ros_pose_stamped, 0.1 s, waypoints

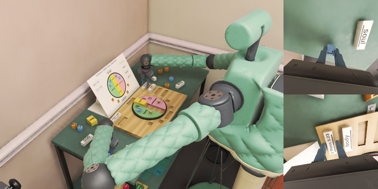R 808 -229 55, 0 0 -100, -99 -15 0, 32. L 574 421 43, 0 0 -100, -97 -25 0, 24. Base. Camera -178 1064 1236, 49 -61 -62, -79 -62 0
right_pose: {position: {x: 0.8077, y: -0.2295, z: 0.0553}, orientation: {x: 0.758, y: -0.652, z: 0.000, w: 0.002}}
right_gripper: {position: 0.0325}
left_pose: {position: {x: 0.5744, y: 0.4206, z: 0.0428}, orientation: {x: 0.790, y: -0.614, z: 0.001, w: 0.002}}
left_gripper: {position: 0.0245}
base: {forward: 0.0000, left: 0.0000, turn_left: 0.000}

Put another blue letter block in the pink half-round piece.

right_pose: {position: {x: 0.8083, y: -0.2506, z: 0.0772}, orientation: {x: 0.758, y: -0.652, z: 0.000, w: 0.002}}
right_gripper: {position: 0.0405}
left_pose: {position: {x: 0.5792, y: 0.3937, z: 0.0791}, orientation: {x: 0.787, y: -0.617, z: 0.001, w: 0.002}}
left_gripper: {position: 0.0005}
